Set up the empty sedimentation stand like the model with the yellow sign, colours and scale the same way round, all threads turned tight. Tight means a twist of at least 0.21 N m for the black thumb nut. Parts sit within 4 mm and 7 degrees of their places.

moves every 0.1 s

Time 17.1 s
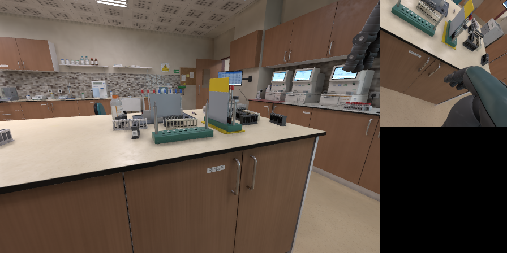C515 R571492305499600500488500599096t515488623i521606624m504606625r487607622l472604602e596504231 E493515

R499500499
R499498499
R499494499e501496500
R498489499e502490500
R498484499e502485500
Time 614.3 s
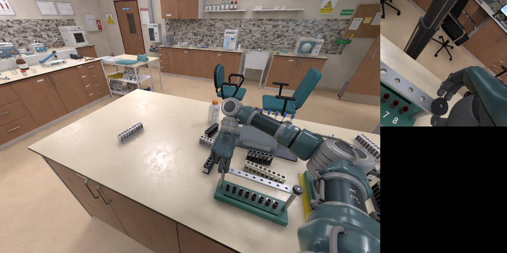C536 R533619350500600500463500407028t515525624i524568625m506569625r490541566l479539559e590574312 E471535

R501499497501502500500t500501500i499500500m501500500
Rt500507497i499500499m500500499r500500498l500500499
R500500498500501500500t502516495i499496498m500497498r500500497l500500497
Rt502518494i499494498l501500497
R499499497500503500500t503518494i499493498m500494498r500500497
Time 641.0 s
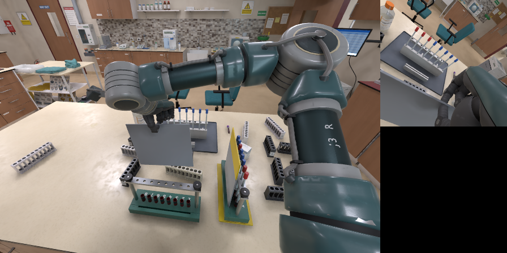C536 R475573348510599509521489597000t517537606i519551609m506545563r490543556l478542551e549517321 E471535

R492484445499500497500e484475486
R491487445499500497500e481469481
R492495448e480467477
R494518465e480484489
R497541483499501499500e480505505
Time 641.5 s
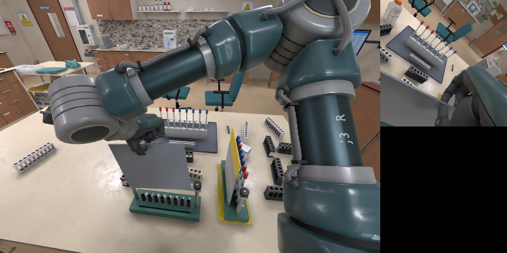C536 R472575326513599509521488597000t517537606i519551609m506545563r490543556l478542551e539504314 E471535

R499555496e480518515
R499556500e480521516
R499551498e482527519
R499545496
R500536496
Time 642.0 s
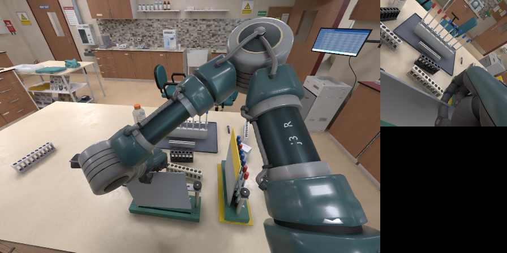C536 R473602325513599508521489597000t517537606i519551609m506545563r490543556l478542551e529515321 E471535

R500526497
R500514498
hold
hold
hold
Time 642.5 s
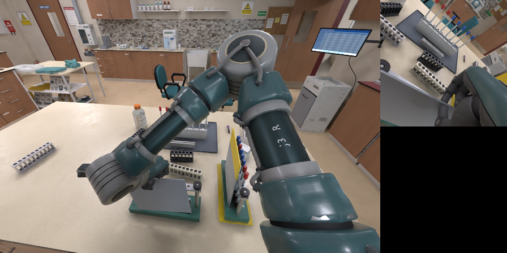C536 R473607325513599508521489597000t517537606i519551609m506545563r490543556l478542551e526520324 E471535

R502500501501500500500
R505501503502500500500
R505501502502500500500
hold
hold
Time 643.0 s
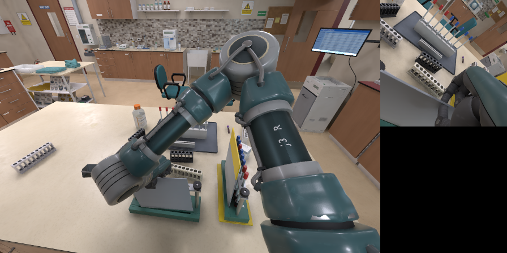C536 R474608326513599510521487597000t517537606i519551609m506545563r490543556l478542551e527520324 E471535

hold
R499501499
R500504499
R500505499
R500504499
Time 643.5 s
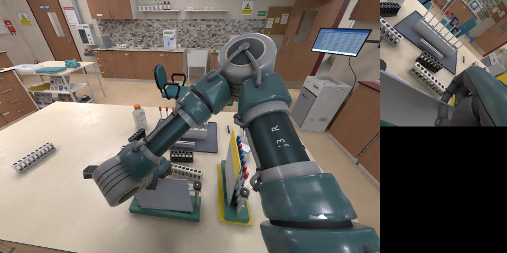C536 R474610326513599510521487597000t517537606i519551609m506545563r490543556l478542551e527521324 E471535

R500502499
R500501500
R500501501
R500501502
R500501502
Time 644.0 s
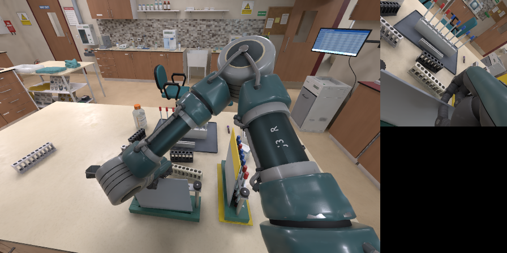C536 R475611328513599510521487597000t517537606i519551609m506545563r490543556l478542551e527522325 E471535

R499501500
R499502498
R499503496500500500500
hold
hold
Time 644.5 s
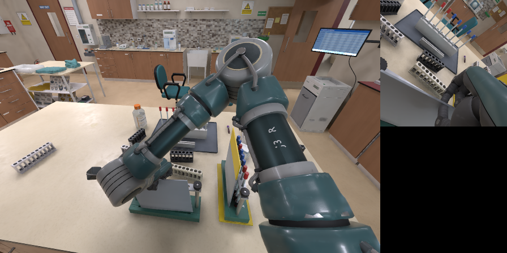C536 R475612327513599510521487597000t517537606i519551609m506545563r490543556l478542551e526523325 E471535

hold
R499500498
R496501498501500499500
R494502498502500498500
R494503498502500498500
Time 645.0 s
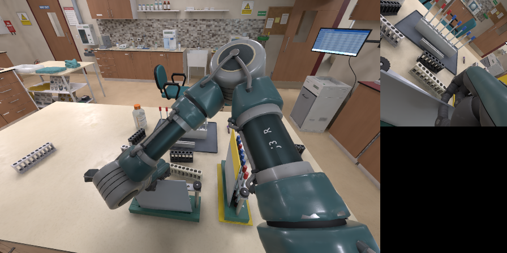C536 R473613327515598512521485597000t517537606i519551609m506545563r490543556l478542551e524523325 E471535

R495503498
R496503498501501500500
R497504498502501500500
R500504498502500502500e498501500
R502504499501500504500e505500501
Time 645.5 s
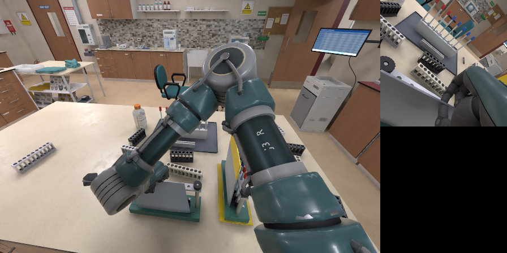C536 R472615327513598514521483596000t517537606i519551609m506545563r490543556l478542551e520525325 E471535

R504503498501500504500
R504504498501500504500
R504503498501500504500
R504503498500500503500
R504503498500500503500t504518488
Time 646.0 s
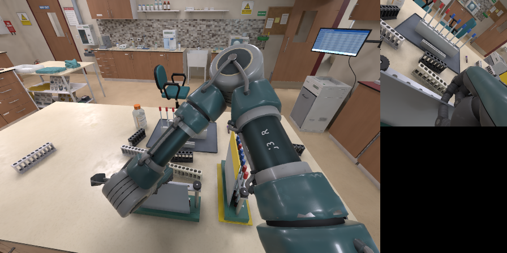C536 R474617327507599515523484596000t517537606i519551609m506545563r490543556l478542551e524525326 E471535

R505503498500500503500
R505503498501500503500e511507504
R505502498501500502500e511509505
R503501498
hold
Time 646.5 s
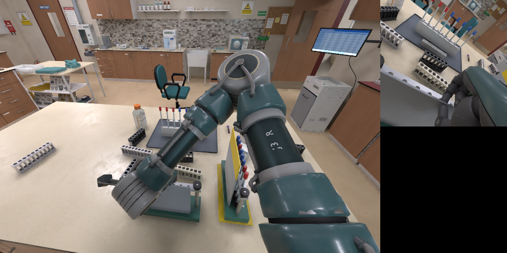C536 R477618327503599515523485596000t517537606i519551609m506545563r490543556l478542551e528528328 E471535

R500500498500500500500
hold
R500501499t503515491i503486490
Rt501506497i501494497
Rt500499500i500500501
R500501498i500501500
Rt500497500i500502500
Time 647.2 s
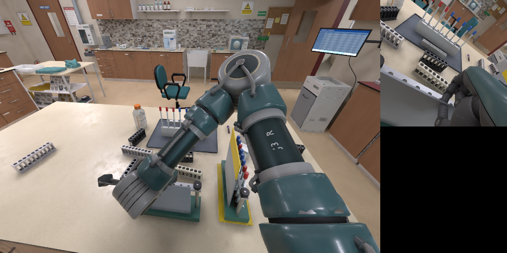C536 R477618327502599515523485596000t517536606i519552609m506545563r490543556l478542551e529528328 E471535

Rt500497500i500503500
Rt500494500i499506500m500500501r500499501l500499501
Rt500491500i498513499m500499505r500498504l500498503
Rt500494500i499511499m500498507r500499503
Rt500498500i499507499m500498508r500498506l501498505
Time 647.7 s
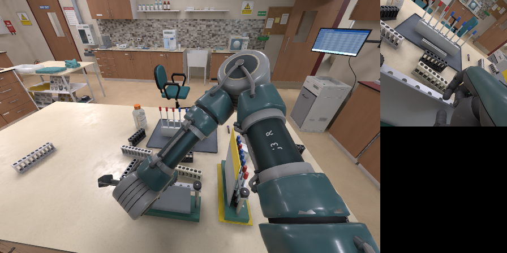C536 R477618327502599515523485596012t517527606i518564608m506544567r490542558l478540553e529528328 E471535

Rt500502500m500500506r500499504l501499503
Rm500500504
Rr500500502l500500502
Rm500500502r500500502
Rr500500502
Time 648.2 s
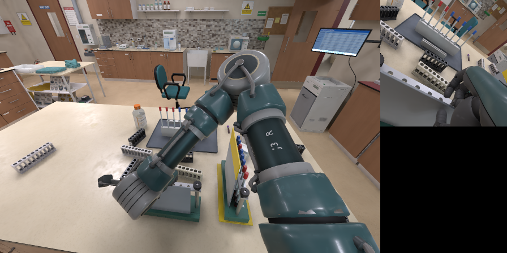C536 R477618327502599515523485596011t517529606i517566608m506543574r490541564l478539557e529528328 E471535

R500498498r500500502l501500502
R500491498r500500502
R499481498
R499472498l500500501
R500468498e515480491
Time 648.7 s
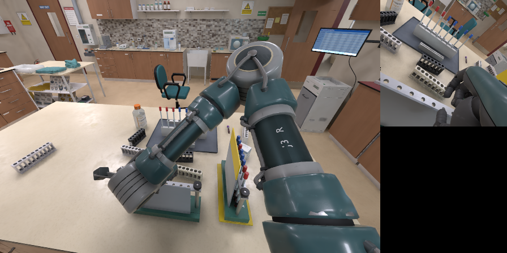C536 R477610327502599515523485596011t517529606i517566608m506543574r490541566l479539559e532524326 E471535

R500472498
R499478498
R499488499
hold
hold
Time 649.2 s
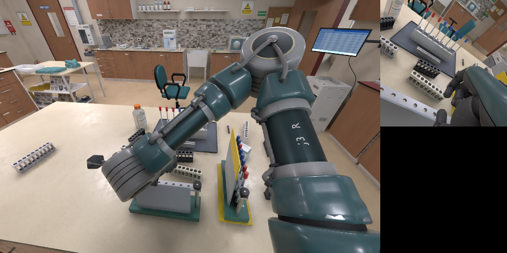C536 R477602327502599515523485596011t517529606i517566608m506543574r490541566l478539560e536519324 E471535

hold
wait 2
B502502502
B508509509
B518519519
B528529530
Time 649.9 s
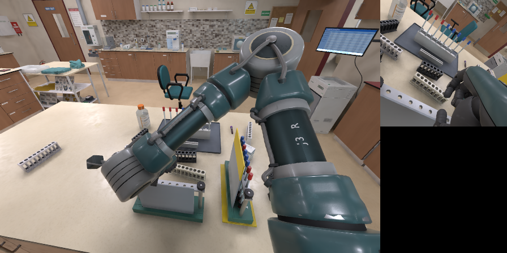C536 R476602327502599515523485596011t517529606i517566608m506543574r490541566l478539560e532519324 E471535

B535538539
B540544544
B542546546
B541545545
B536541542
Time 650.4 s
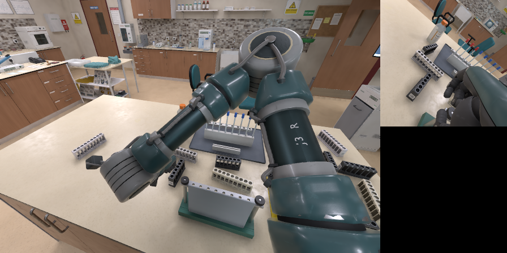C536 R477602327503599515523485596011t517529606i517566608m506543574r490541566l478539560e536519323 E471535

B531534535
B523525526
B514515516
hold
hold
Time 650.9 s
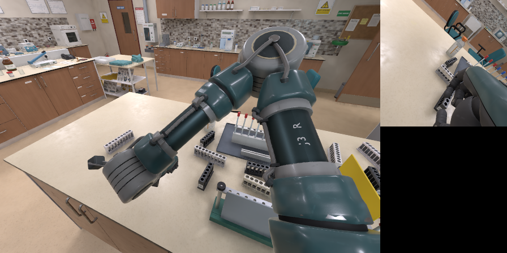C536 R478602326503599515523485596011t517529606i517566608m506543574r490541566l479539560e538518323 E471535

R503499499
hold
hold
hold
hold
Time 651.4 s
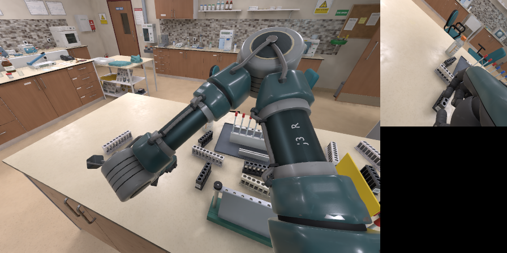C536 R477602327503599515523485596011t517529606i517566608m506543574r490541566l478539560e536519323 E471535

hold
hold
hold
Rt500499501i500500501
Rt501496506i499505507m500500506
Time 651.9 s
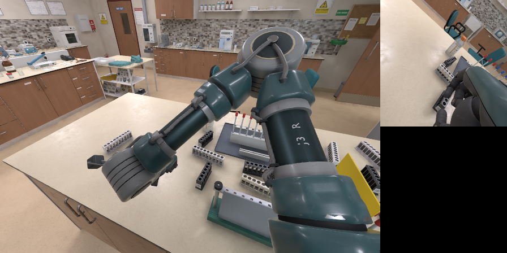C536 R477602327502599515523485596011t517529606i517566608m506543574r490541566l478539560e536519324 E471535

Rt501483516i500518516m499508528
Rt501470517i502531516m498535546
Rt498466511i504531509m498559543
Rt498475502i505518501m501554523
Rt497488499i505509498m502533505
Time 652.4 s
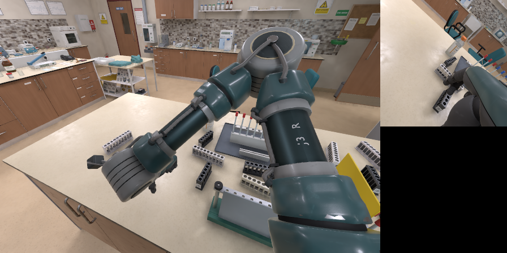C536 R477602327502599515523485596090t517493624i520602625m504594626r490541566l478539560e536519324 E471535

Rt498495499m502512500
hold
Rm500502500
R502498501t500505501i500492501m500496499
R511493510t500510501i500486501m500491499
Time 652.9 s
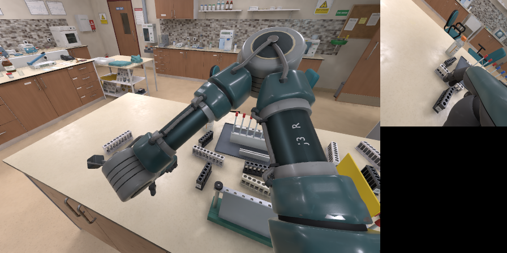C536 R477602327503599515523485596096t515489623i523604624m506606626r490541566l478539560e537519324 E471535

R522490519500501500500t500515501i500485501m500489500
R533491528t500513500i500487500m500487500
R538494534499501500500t500512500i500487500m500487500
R539497536499502500500t500512500i500488500m500488500e559525494
R538499535t500514500i500488500m500488500e557535493
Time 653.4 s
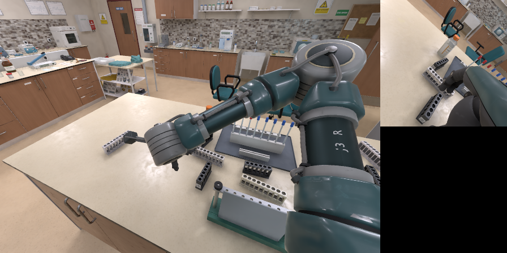C536 R493598343502599513525487596060t515509624i523581625m506586625r490541566l478539560e563525321 E471535

R538499535500502500500t500512500i500488500m500488500e554538490
R539499535500502500500t500510500i500490500m500488500e549537486
R540500535500502500500t500509500i500495500m500488500
R539500535500502500500t500500499i500499500m500499500
R539499535500502500500t501510498i500493499m500496499r500500499l500500499e530524482
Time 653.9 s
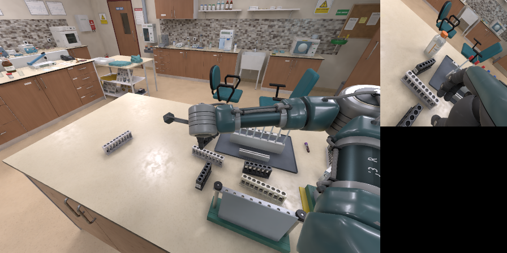C536 R514599363502599512528488595030t515524624i523569625m506570625r490541566l478539560e586541314 E471535

R539499536t500501500i500499500m500497500r500499500l501500500
R539499536500502500500t501506499i500497499m500495499
R538499535t500496501i500503500m500501500r500500501
R538499534500501500500t500503500i500499500m500499500
R539499534499502500500t501512497i499494499m500494498r500501498l500500498
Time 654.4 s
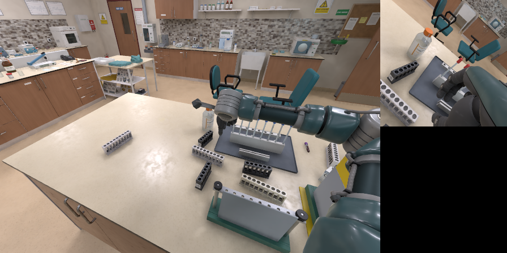C536 R535598383503599510530489595026t515526624i523566625m506569625r490540566l479539560e596550307 E471535

R539499535t502520494i499490498m500490497r500500497
R538499535500502500500t499496501i500503501m500501501r500499500l500500501e502501498
R538500535r500500502l500500501e499499501
R538499535500501500500r500500502e496498504
R538499535500502500500e492496508
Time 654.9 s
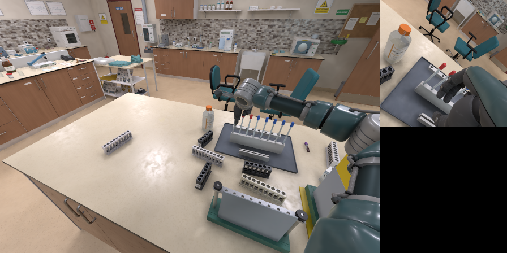C536 R556599402503600508533492594024t515528624i523567626m506567625r490540566l479539559e596550306 E471535

R538499535e489495511
R538500535500501500500e486497513
R537501534500502500500e481497517
R535502533e477498520
R530504529501501500500e475501521
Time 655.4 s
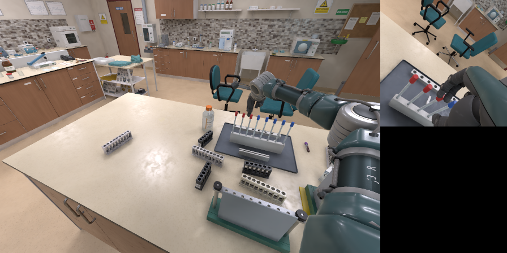C536 R577599422503600506536493593026t515526624i523567626m506567625r490540566l479539559e588548313 E471535

R522507521500501500500
R513507512
R505504504
hold
R498499497501500500500
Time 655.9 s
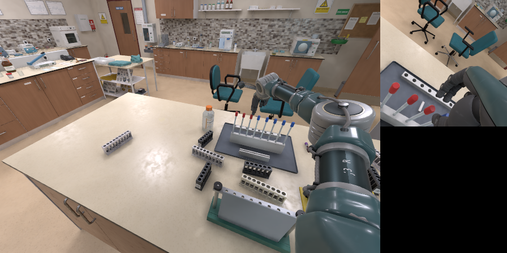C536 R585602429503600506536493593026t515526624i523567626m506567625r490540566l479539559e581550318 E471535

hold
R498502498
R496511498
R495519497
R496520497
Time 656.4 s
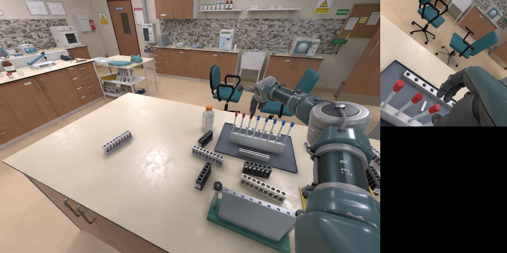C536 R583607429503600506536493593026t515526624i523567626m506567625r490540566l479539559e581551319 E471535

R498515497
R499507497
hold
hold
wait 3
R499499496
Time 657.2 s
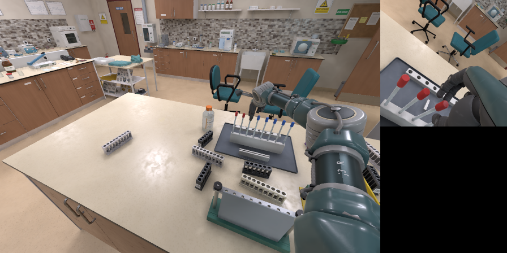C536 R583611429503600507536493593026t515526624i523567626m506567625r490540566l479539559e581553319 E471535

hold
hold
hold
Rt500503501i498497500m499497500
Rt501508500i499494499m499494498
Rt501509499m499494498
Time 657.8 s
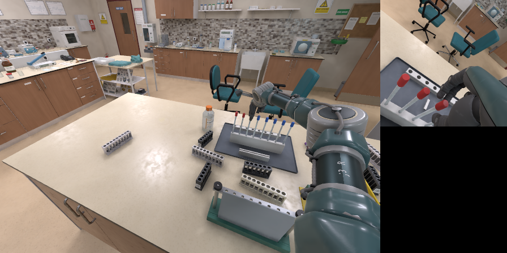C536 R583611429503600507536493593021t515528625i522565626m505565625r490540566l479539559e581553319 E471535

Rt502511498i500494499m499494498
Rt502511497i499494498m499494497
Rt501509498i499494498m499495497
Rt501510497i499494498m500495497
Rt500510497m500495497
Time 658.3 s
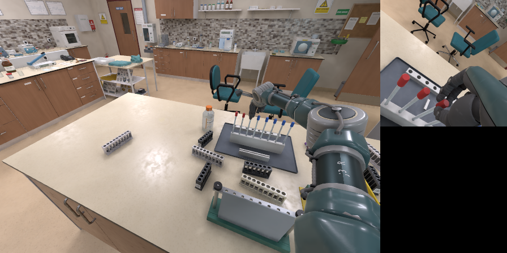C536 R583611429503600507536493593006t516538623i522559624m504558622r490540566l479539559e581553319 E471535

Rt500511496m500495497
Rt499512496
hold
Rt500511496i500494498
R499496497
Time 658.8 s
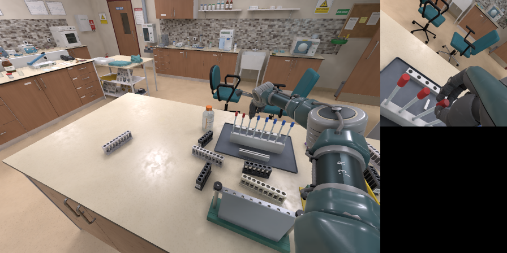C536 R583611429503600507536493593004t516540623i522559624m503558621r490540566l479539559e581553319 E471535

R499487497
R499476497
R499470496
R499467496e496489502
R498464497e494487502
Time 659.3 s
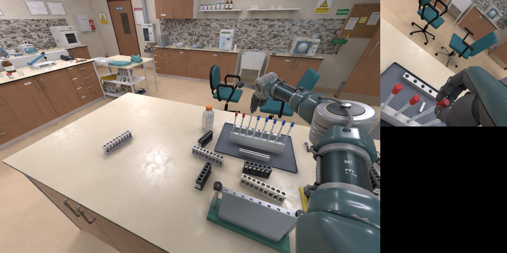C536 R583600428503600507536493593004t516540623i522559624m503558621r490540566l479539559e582549318 E471535

R496462495e496487500
R488467483
R480475470
R479483468
R483489474
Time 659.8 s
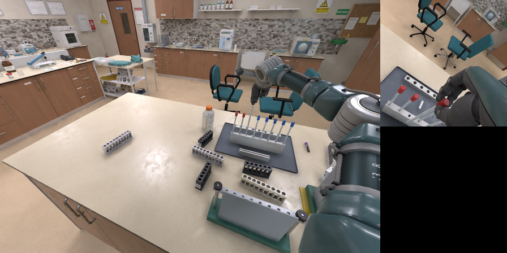C536 R577585420503600507537492593004t516540623i522559624m503558621r490540566l479539559e589544312 E471535

R490495485
hold
hold
R499499498
hold
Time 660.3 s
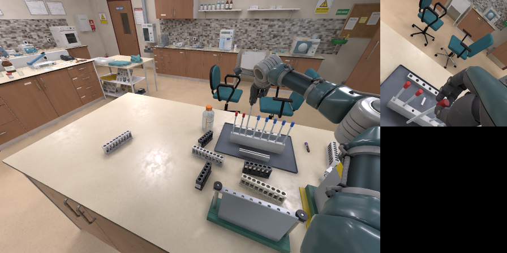C536 R574584416503600507537493593004t516540623i522559624m503558621r490540566l479539559e591545310 E471535

hold
Re499509503
Re499514504
Re499515504
R500499498
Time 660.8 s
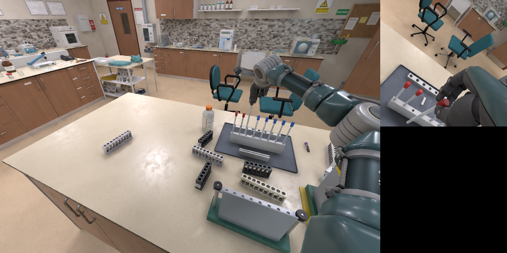C536 R574584416503600507537493593004t516540623i522559624m503558621r490540566l479539559e591549311 E471535

Re499509502
R500498497e499513502
Re498513503
R500499498e497511504
Re497511504
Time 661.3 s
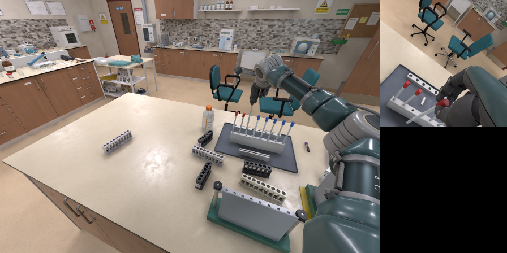C536 R574583416503600507536493593004t516540623i522559624m503558621r490540566l479539559e591554312 E471535

Re497511504
R499499498e497512504
Re496511505
R500499498
hold
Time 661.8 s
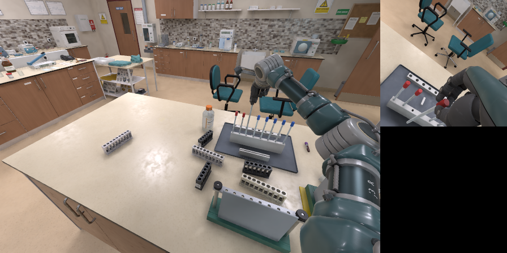C536 R574583416503600506536493593004t516540623i522559624m503558621r490540566l479539559e590559313 E471535

hold
hold
R500496483500493500500
R500493467500485500500
R502490454500479500500
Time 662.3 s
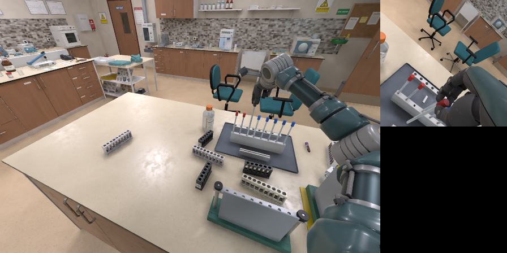C536 R575582408502600507523493597004t516540623i522559624m503558621r490540566l479539559e596559307 E471535

R502490448500475500500
R501490446500474501500
R500490447499473501500
R499490447499473500500
R499490447499473500500
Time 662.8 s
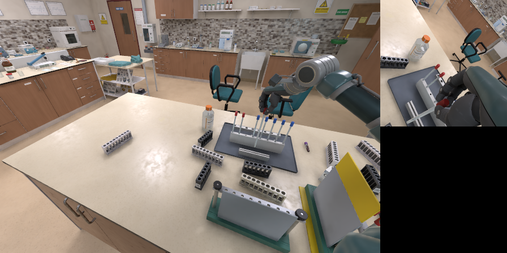C536 R575578381499600506476494597004t516540623i522559624m503558621r490540566l479539559e611557284 E471535

R500491446499473501500e515500462
R501491446499473501500e512505464
R501491446499473501500
R501491446498472501500
R500490446498472501500
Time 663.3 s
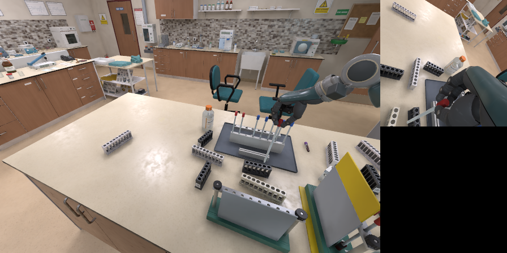C536 R576573353496600503433495574004t516540623i522559624m503558621r490540566l479539559e617558265 E471535

R500491447499473500500
R500491447499473500500
R500491447498473501500e502509481
R500492447498473501500e501510483
R500493447499473500500e500509486
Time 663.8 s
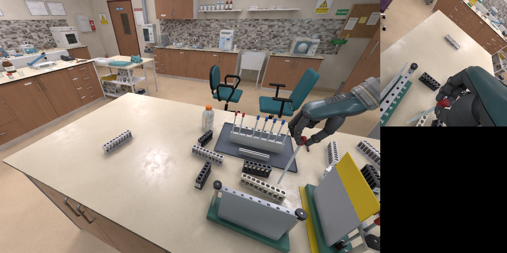C536 R576569326495600500406495534004t516540623i522559624m503558621r490540566l479539559e619563254 E471535

R499495450499474500500e500509486
R499498455498477500500
R499502466498482500500
R499504477499488500500
R499504488499493500500
